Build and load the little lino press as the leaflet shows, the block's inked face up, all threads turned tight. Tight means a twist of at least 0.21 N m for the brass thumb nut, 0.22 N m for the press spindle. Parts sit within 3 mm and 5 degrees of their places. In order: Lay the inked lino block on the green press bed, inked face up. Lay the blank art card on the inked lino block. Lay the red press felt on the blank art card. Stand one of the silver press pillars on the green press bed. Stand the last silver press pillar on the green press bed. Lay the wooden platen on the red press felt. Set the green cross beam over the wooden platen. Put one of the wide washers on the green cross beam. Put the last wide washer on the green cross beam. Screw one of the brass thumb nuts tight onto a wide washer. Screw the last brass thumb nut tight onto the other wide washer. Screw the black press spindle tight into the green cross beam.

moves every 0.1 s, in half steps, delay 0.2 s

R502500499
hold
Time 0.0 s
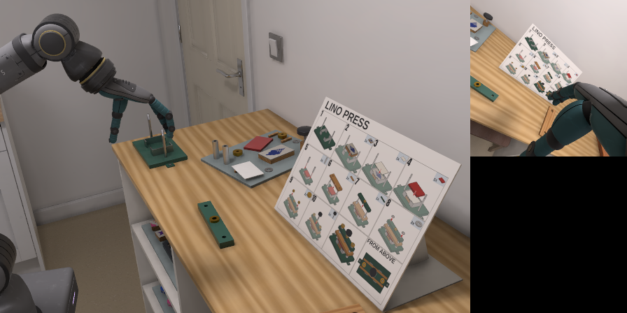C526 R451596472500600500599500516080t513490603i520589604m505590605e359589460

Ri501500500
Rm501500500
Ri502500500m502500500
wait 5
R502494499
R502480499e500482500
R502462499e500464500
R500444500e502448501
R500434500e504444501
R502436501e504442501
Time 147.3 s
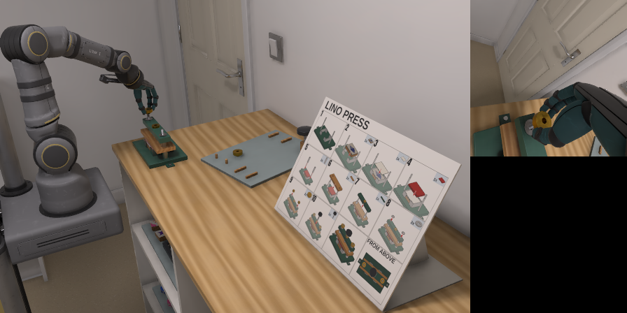C526 R419649652502600502550497587023t512520605i521556605m506557605e372573564

R501506498
hold
hold
hold
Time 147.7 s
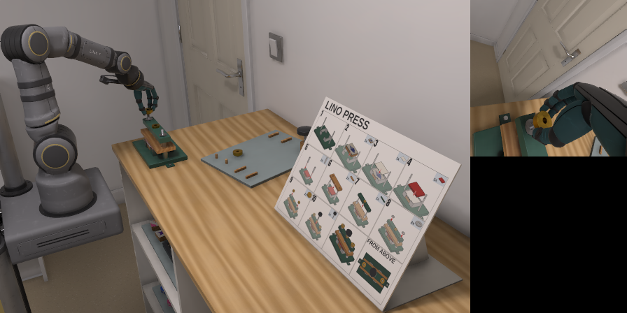C526 R419650652502600502550497587023t512521605i521556605m506557605e372573564

R501498498
R501492498
R501488498
R503488499
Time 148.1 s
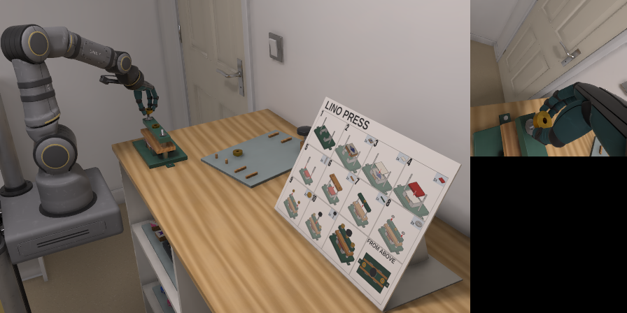C526 R419650652502600502550498587023t512521605i521556605m506557605e372573564

Rt502511498
hold
hold
hold
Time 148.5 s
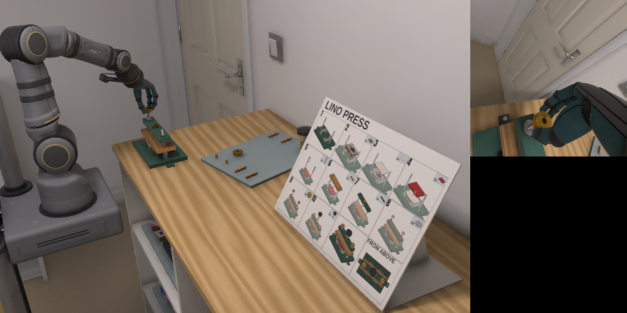C526 R419648652502600502550497587023t513520605i521556605m506557605e371573564

R501500498499500502500
hold
R503504499
R503506499499500502500
R503506499
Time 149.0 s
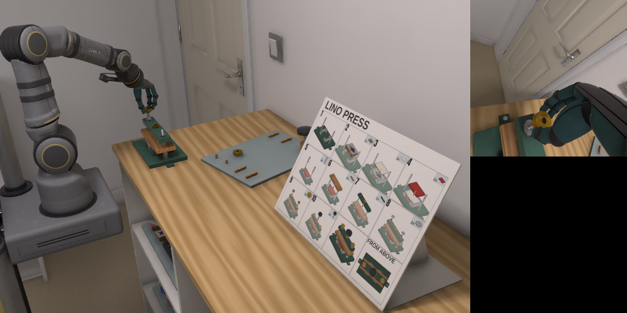C526 R419648652501600501550498587023t513521605i521556605m506557605e371573564

R503506499
R501506498
R501506498
hold
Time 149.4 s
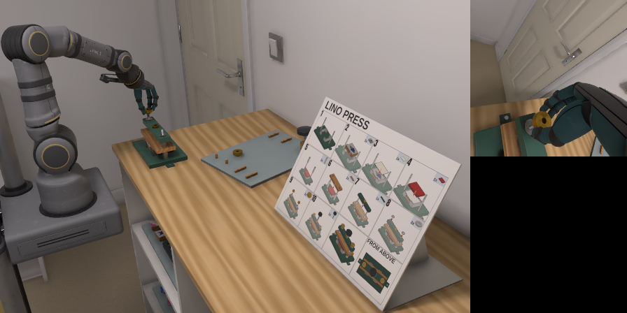C526 R419649652501600501550499587023t513521605i521556605m506557605e372573565

hold
hold
hold
R503504499498500499500
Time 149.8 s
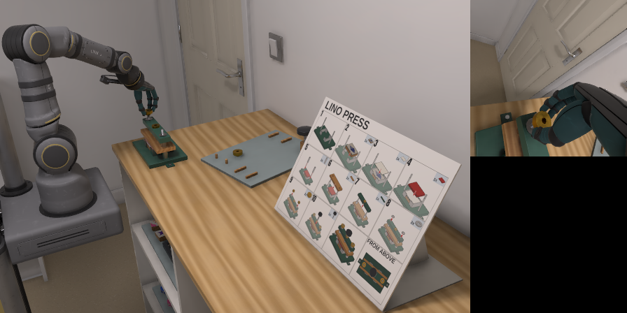C526 R419650652501600501550499587023t513521605i521556605m506557605e372573565

R503508499
R503510499
R503510499
R503508499
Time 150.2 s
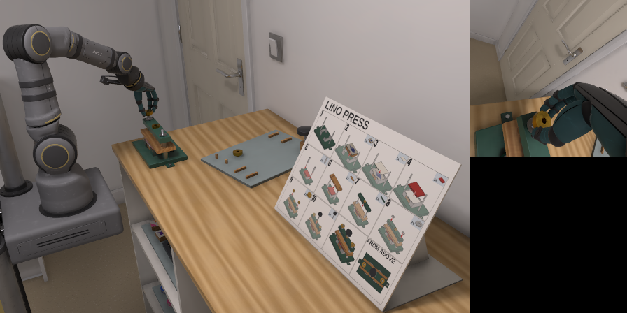C526 R419651652501600500550499587023t513520605i521556605m506556605e373573565

R503506499
R503504499
Rt501512497m499496499
hold
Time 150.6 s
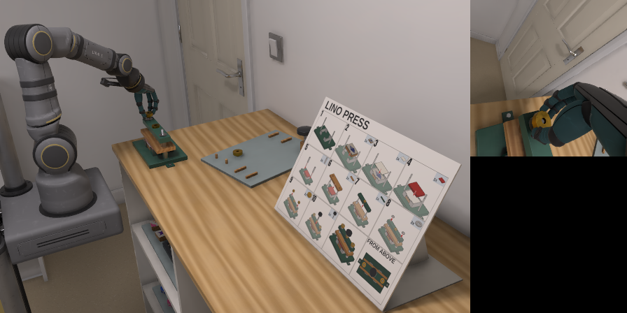C526 R419652652501600500550499587023t513520605i521556605m506556605e374573565

hold
Rt501509498i499496499m500497499
R503500502t500503500i500499500m500499500
R505500503t500499500i500501500m500501500
R505500503t500499500i500502500m500502500
R505500503t500499500i500503500m500503500
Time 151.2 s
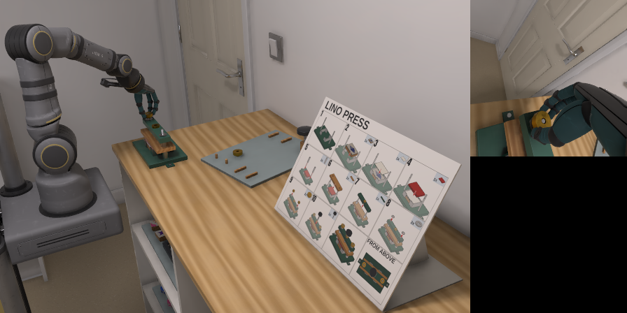C526 R419653652501600500550499587024t513519605i521556605m505556605e374573565

R503500507t500499500i500503500m500503500
R497502524t500496499i500506500m500506500
R492504540t500494499i500508500m500507500
R497504553t500496499
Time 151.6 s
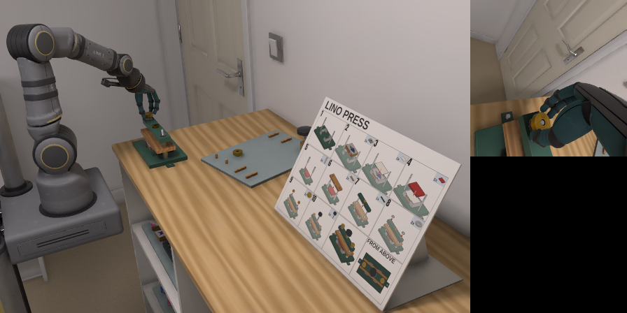C526 R419653653501600500550499587032t513515605i521559605m505559605e376573566

R514500553i499504500m501504500e584510520
R535498541t499503499i499501500
R551498520t498505500
R555500492501500498500t496507500
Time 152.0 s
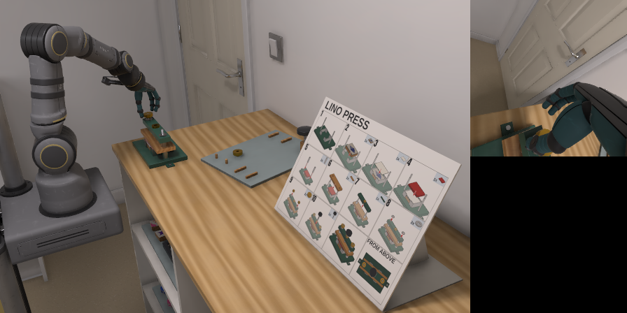C526 R419653660501600499550500587048t515506604i520566605m505566605e387574569

R549500467t492507500
R525500449t491503500
R497502444500498500500t491497500
R470504458t494494500
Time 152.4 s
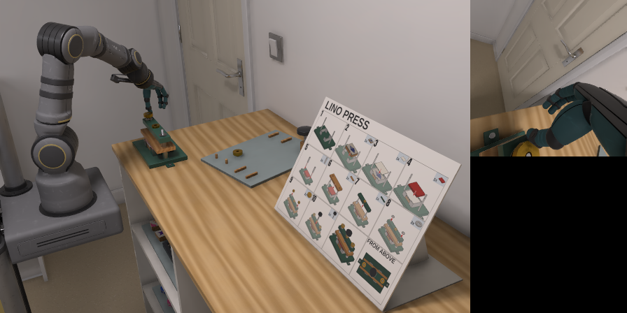C526 R426653660502600500550499586036t516518604i520566605m506567605e389574568

R456504477t498493500
R457504501t501494500
R463506517497500501500t504496501
R473502528499500502500t507499501e560504491
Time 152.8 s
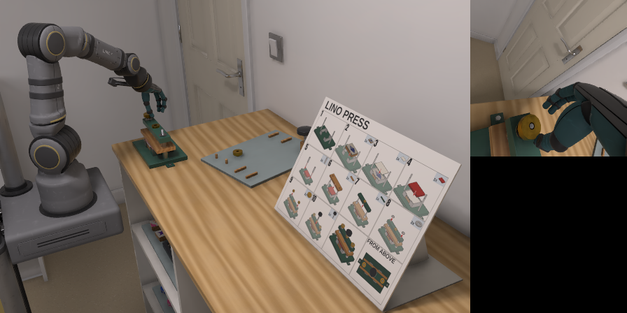C526 R422653654502600500550499587041t505513603i520566605m506567605e377573568

R492494540502500501500t508502501e587508493
R513492546t507504501
R534496540t504506500
R550502522501502498500t501507500
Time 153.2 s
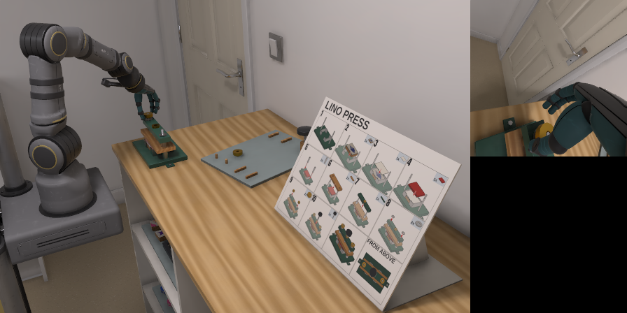C526 R418653658501600500549500587048t512506604i520566605m506567605e387573567

R553504495t499506500
R549502472t495505500
R529500454t493502500
R504500446t492498500e461488468
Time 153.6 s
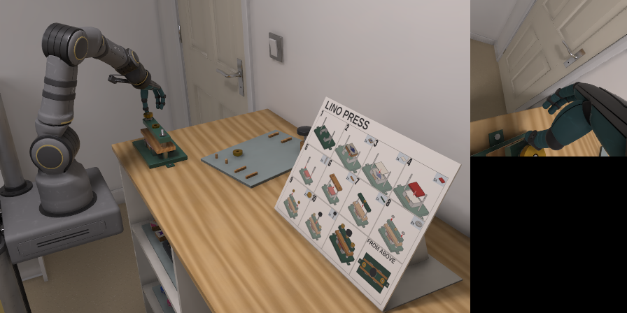C526 R424653662502600500550499587039t519514604i520566605m506567605e394575567

R475502453t493494500e452488472
R457504471t496491500e457490482
R450506497t500490501e452492508
R456504522t503491501e425496540
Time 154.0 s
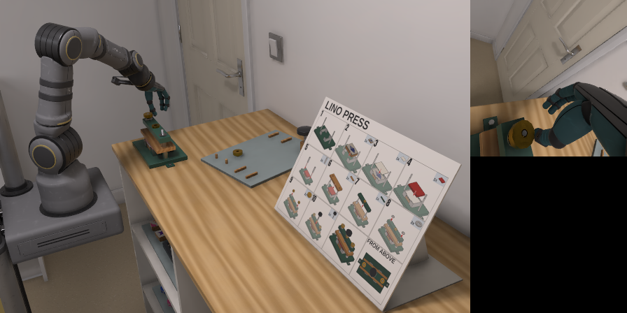C526 R425653655502600501550498586035t508519604i520566605m506567605e388573563

R474502541t507495501e406504571
R498502553t510500501
R523504545t510506501
R546506529t506511501
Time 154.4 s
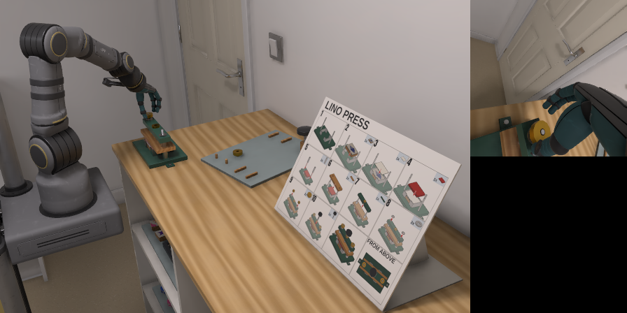C526 R419653657502600500550499587052t508502604i520566605m506567605e376573571

R553506498t501513500
R550504473t497512500
R530502453t493508499
R505502444t493501500
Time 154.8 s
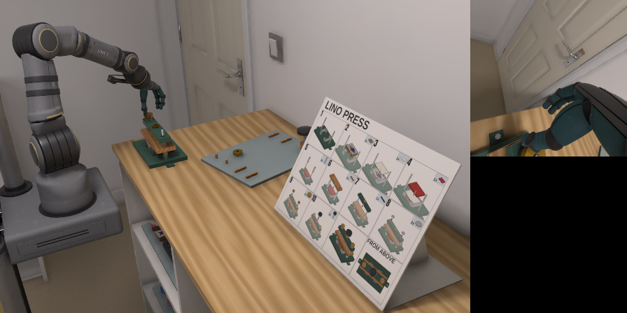C526 R424653662502600500550499586042t522512605i520566605m506567605e375575577

R475504453t492495500
R455508470499498502500t494491501
R449508499t497487501
R454506525t502486502
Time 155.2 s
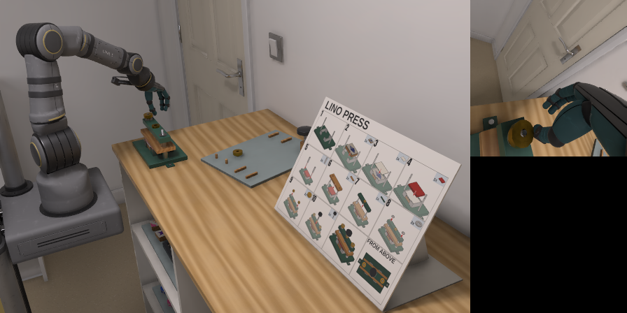C526 R425653655502600501550498586030t510524603i520566605m506567605e381573566

R472502544t507491501
R496500554t510498501
R526500545t511505501
R548504528t506509501
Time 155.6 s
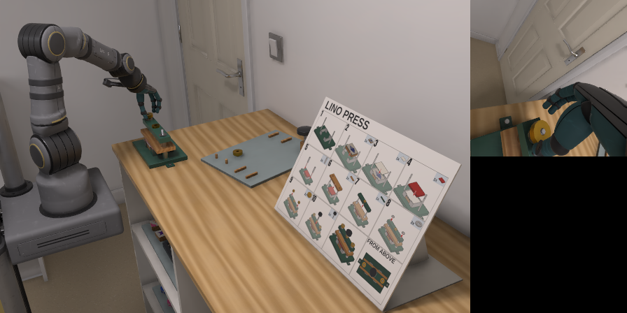C526 R419654657501600500550500587052t507502604i520566605m506567605e376573571

R555504499t502512500
R549504472t497511500
R530502453t495508500
R504502441t493501500
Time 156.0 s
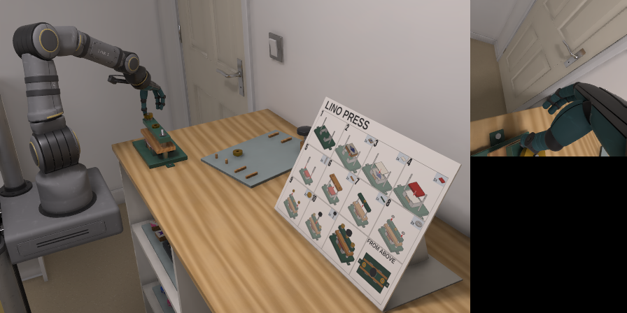C526 R424654662502600500550499587043t523511604i520566605m506567605e375575577

R473504445t491495501e554488414
R448508455t490490501e562492413
R447506471t495484502
Rt500484502
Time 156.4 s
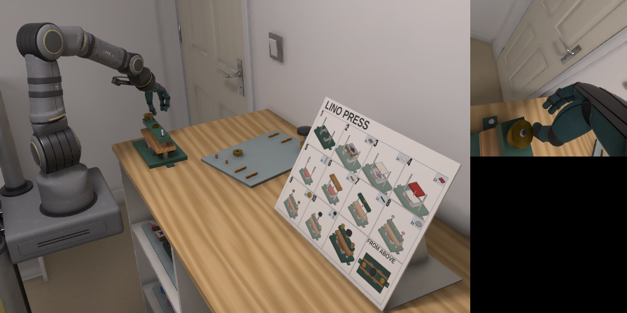C526 R425653654501600500550499586028t511526602i520566605m506567605e382573566

Rt503491501
Rt504499500
Rt503503500
Rt502503500
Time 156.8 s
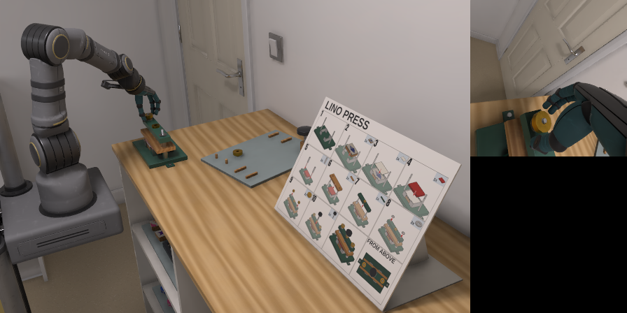C526 R419654652502600500550499587045t510509605i520566605m506567605e385573561

R500500500
R497500517
R493500541
R500498557
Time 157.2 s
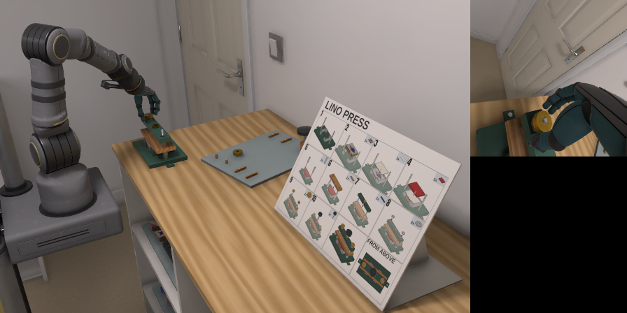C526 R419654652502600500550499587042t512512605i520566605m506567605e384573562

R512496560
R532496546
R550500529t499507499
R555502499t497508499
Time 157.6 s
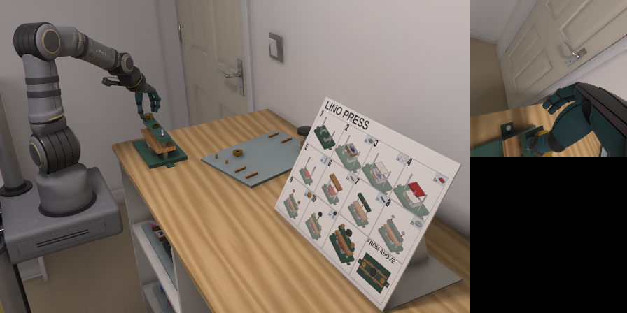C526 R419654661502600500550500587048t515506605i520566605m506567605e375574574

R551500471t494507499
R528500452t492503500
R503500443t493498500
R472502447t495495500
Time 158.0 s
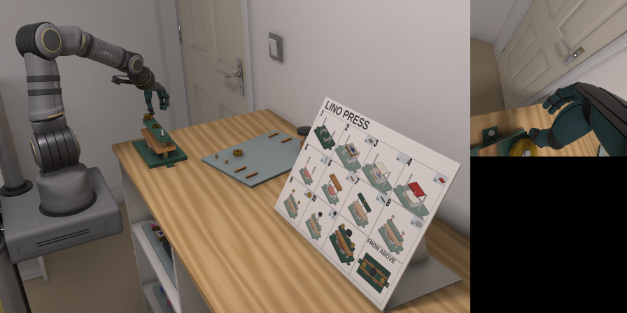C526 R427654659502600500550499587035t514519604i520566605m506567605e376574576

R448502458t498494501
R452502475t500494501
Rt503495501
Rt503498500
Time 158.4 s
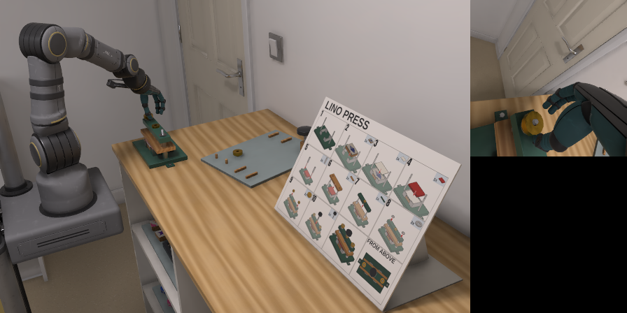C526 R420654652501600500550499587041t509513604i520566605m506567605e384573563

R497498498t503500500
hold
hold
hold
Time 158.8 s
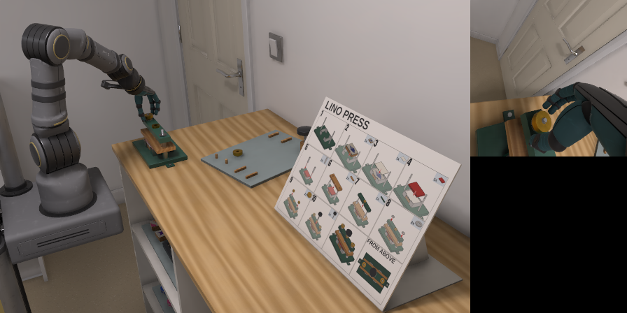C526 R419654652502600500550499587042t512512604i520566605m506567605e385573561

R497500524
R495500546
R502498560e436506583
R515496559
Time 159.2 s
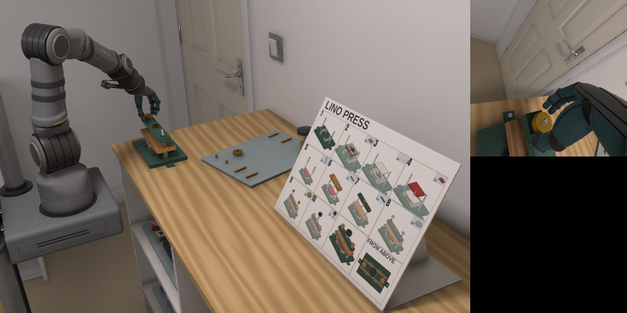C526 R419654654501600500550500587042t512511604i520566605m506567605e382573565

R537498542
R552500523t499507500
R556502493t496508500
R550500465t493507499
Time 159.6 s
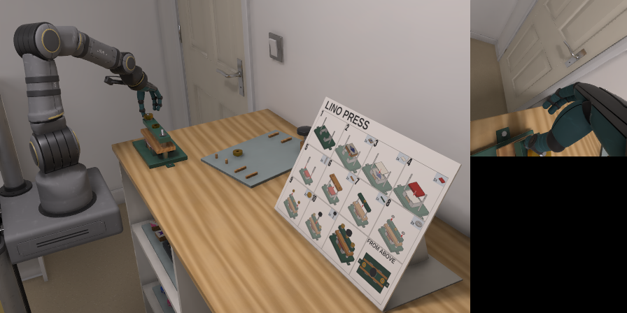C526 R421654662502600500550499587045t519509605i520566605m506567605e375574576

R530500441t492503499
R504500429t493498500
R468500446t497497500
R444502469t501496500
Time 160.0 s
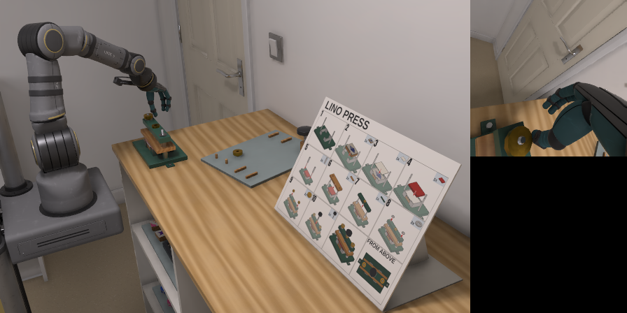C526 R427654656502600500550499587038t511516604i520566605m506567605e379573571

R449500487
Rt502498500
hold
hold
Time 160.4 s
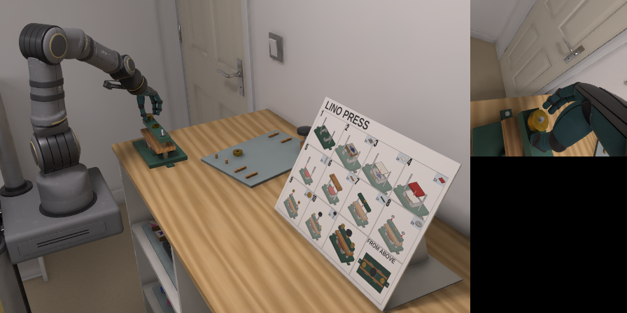C526 R419654652502600500550499587041t512513604i520566605m506567605e383573562

hold
hold
R502500501499474502500t501503500i500497500m500498500
R502500501500450504500t501508500i500492500m500492500e540506490
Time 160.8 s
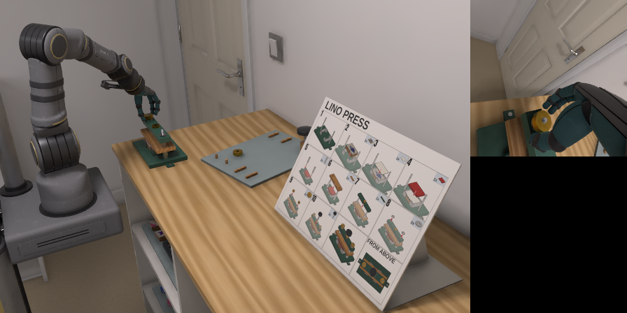C526 R419654652502600500550499587041t512513604i520566605m506567605e384573561

R502500501500450504500t500512500i500488500m500488500
R503500499501468503500t500511500i500488500m500488500
R503502499t500500501i500494500m500495500
Rt500504499i500497499
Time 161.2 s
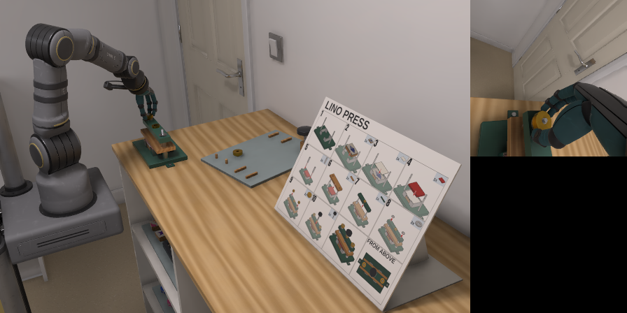C526 R419654652500600500529500596024t513520605i520556606m506557605e389573560

Rt501518495i499492497m499493497
R501500498500504500500t502529489i498487495m499488494
R502498497500524500500t503532487i497485495m499487494
R502500497500546500500t503532487i497483494m499485494
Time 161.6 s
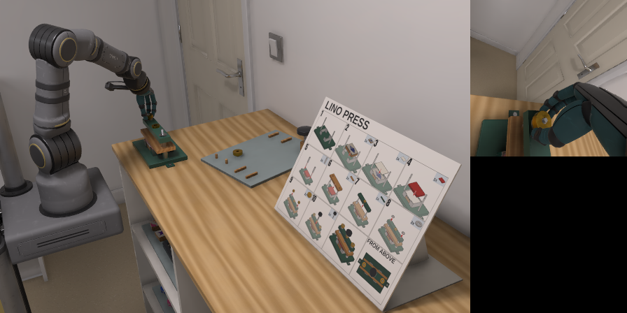C526 R419654652500600500528500596022t513521604i521555605m505555605e389573560

R502500497500564500500
R503500495500572500500
R503500495500576500500e482498517
R502500497500578500500
